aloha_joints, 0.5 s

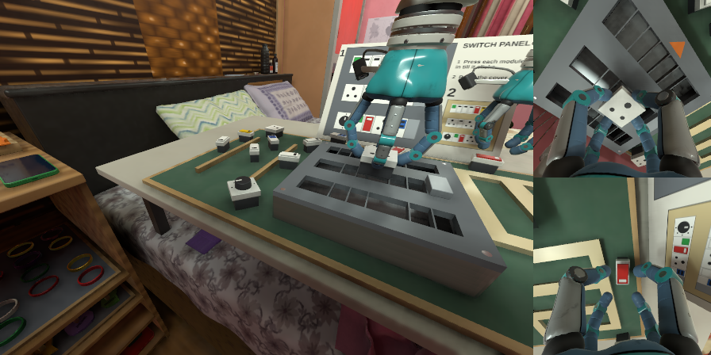R joints 87 44 -89 45 104 -80 87, 627 -337 73, 1 0 -100, 34 -94 1, 45, tips 0 -29 123, 29 0 123, 0 29 123, -29 0 123. L joints 114 8 -105 65 -57 67 52, 457 -77 93, 1 1 -100, 96 -29 0, 40, tips 0 26 123, 27 0 123, 0 -27 122, -26 0 122. Torso joints 385. Camera 166 22 201, 84 21 -50, 24 -97 0
[1.995, 0.136, -1.841, 1.130, -0.993, 1.178, 0.912, 0.32, 0.000, 0.026, 0.123, 0.027, 0.000, 0.123, 0.000, -0.027, 0.122, -0.026, 0.000, 0.122, 1.525, 0.770, -1.555, 0.779, 1.813, -1.396, 1.518, 0.36, 0.000, -0.029, 0.123, 0.029, 0.000, 0.123, 0.000, 0.029, 0.123, -0.029, 0.000, 0.123, 0.385]

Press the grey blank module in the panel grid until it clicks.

[1.964, 0.114, -1.858, 1.119, -1.011, 1.149, 0.916, 0.20, 0.000, 0.023, 0.122, 0.023, 0.000, 0.122, 0.000, -0.023, 0.121, -0.022, 0.000, 0.121, 1.499, 0.741, -1.550, 0.736, 1.806, -1.377, 1.497, 0.36, 0.000, -0.029, 0.123, 0.029, 0.000, 0.124, 0.000, 0.030, 0.123, -0.029, 0.000, 0.124, 0.385]
